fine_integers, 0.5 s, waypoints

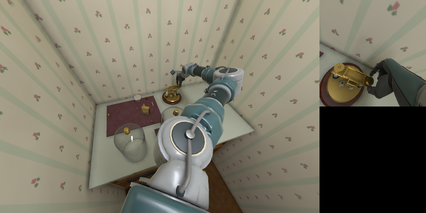R 140 -826 141, -1 2 -100, 43 -90 -3, 16, tips 11 24 124, 20 66 125, 7 44 69, -10 42 62, -22 41 56. Base. Head -73 49. Camera 73 -82 698, 20 -63 -75, -95 -30 0
14036,-82615,14089,-30404,-6899,152,1555,1102,2447,12441,2013,6557,12518,693,4448,6946,-983,4194,6170,-2194,4051,5555,0,0,0,-12660,8503

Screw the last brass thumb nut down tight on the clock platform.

13992,-82629,14089,-30404,-6891,152,0,1253,4716,12196,2218,4346,11917,693,4444,6870,-983,4192,6182,-2165,4055,5516,-3,-1,-3,-12655,8502
